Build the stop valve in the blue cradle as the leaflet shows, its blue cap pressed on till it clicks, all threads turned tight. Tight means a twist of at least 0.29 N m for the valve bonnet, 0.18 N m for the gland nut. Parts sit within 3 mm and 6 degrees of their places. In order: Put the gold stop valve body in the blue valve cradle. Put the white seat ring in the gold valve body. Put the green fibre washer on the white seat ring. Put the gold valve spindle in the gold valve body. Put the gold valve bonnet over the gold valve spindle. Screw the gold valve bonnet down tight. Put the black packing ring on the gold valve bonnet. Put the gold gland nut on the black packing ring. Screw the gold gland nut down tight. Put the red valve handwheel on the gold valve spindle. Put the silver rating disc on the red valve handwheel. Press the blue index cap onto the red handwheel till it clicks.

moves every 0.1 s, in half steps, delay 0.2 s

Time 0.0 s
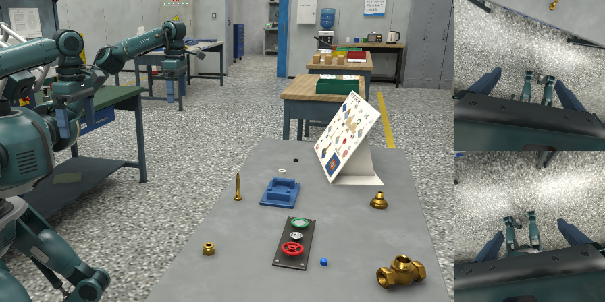C518 R404572514501600500479500402110e343538475 L459571600500600500479500402110e397542635

hold
R500496500 L500496500
R500484500e500484500 L500484500e500484500
R500468500e500466500 L500468500e500466502
R500454502e500456500 L500454500e500456500
R500446500e502454502 L500446500e501456494
R500450500e502456502 L500450500e501458494
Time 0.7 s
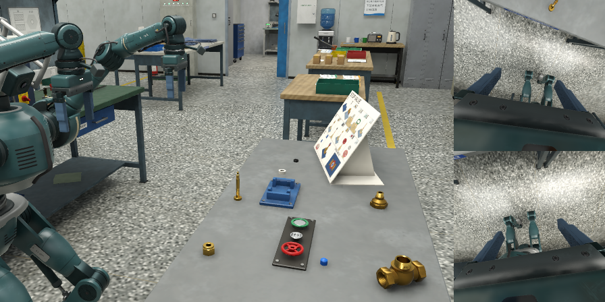C518 R404567514501600500479500402110e343535475 L459566600500600500479500402110e397538635

R500458500e500458500 L500458500e500460500
R500462500e500460500 L500462500e500460500
R500462500e500460500 L500462500e500460500
R500460500e500460500 L500460500e500460500
R500462500e500460498 L500462500e500460502
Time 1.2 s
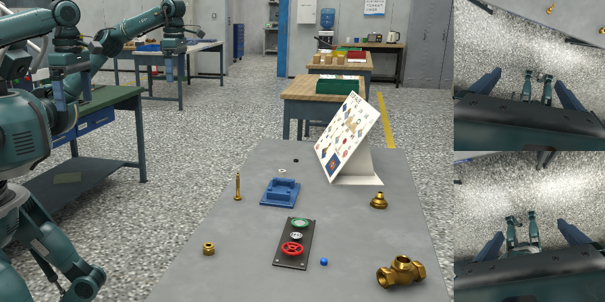C518 R404554514501600500479500402110e343523476 L459554601500600500479500402110e397527634

R500472500e499462496 L500472500e499458508
R500488500e499476496 L500486500e499474508
hold
hold
hold
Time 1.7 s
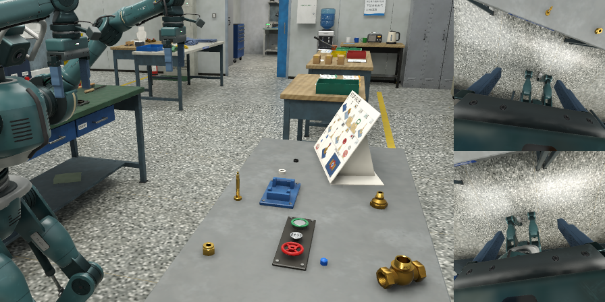C518 R403547514501600500479500402110e343513475 L458546600500600500479500402110e397517635

hold
hold
B503502500
B509505499
B516508498
B523511498
